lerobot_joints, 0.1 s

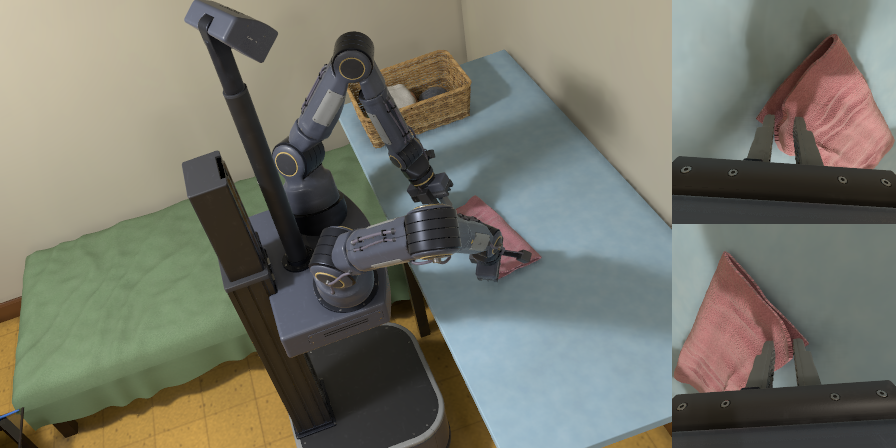R joints 39 39 31 122 -58 18 71, 423 -191 829, 23 34 -91, -51 -76 -41, 20. L joints -41 48 -28 129 -47 -13 118, 391 46 829, 31 -26 -92, 70 -59 40, 20. Torso joints 516. Base. Camera 13 -1311 2201, 4 73 -68, 94 -26 -22
{"right_j1.pos": 38.6, "right_j2.pos": 39.4, "right_j3.pos": 31.3, "right_j4.pos": 121.6, "right_j5.pos": -58.4, "right_j6.pos": 18.4, "right_j7.pos": 71.1, "right_grip.pos": 18, "left_j1.pos": -41.2, "left_j2.pos": 47.8, "left_j3.pos": -27.6, "left_j4.pos": 129.1, "left_j5.pos": -46.7, "left_j6.pos": -12.5, "left_j7.pos": 118.4, "left_grip.pos": 18, "t1.pos": 515.5, "forward.pos": 0.0, "left.pos": 0.0, "turn_left.pos": 0.0}

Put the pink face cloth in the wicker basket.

{"right_j1.pos": 36.1, "right_j2.pos": 37.1, "right_j3.pos": 32.0, "right_j4.pos": 121.3, "right_j5.pos": -56.3, "right_j6.pos": 23.8, "right_j7.pos": 72.2, "right_grip.pos": 18, "left_j1.pos": -34.3, "left_j2.pos": 42.3, "left_j3.pos": -17.9, "left_j4.pos": 127.8, "left_j5.pos": -51.0, "left_j6.pos": -0.3, "left_j7.pos": 120.3, "left_grip.pos": 18, "t1.pos": 515.6, "forward.pos": 0.0, "left.pos": 0.0, "turn_left.pos": 0.0}
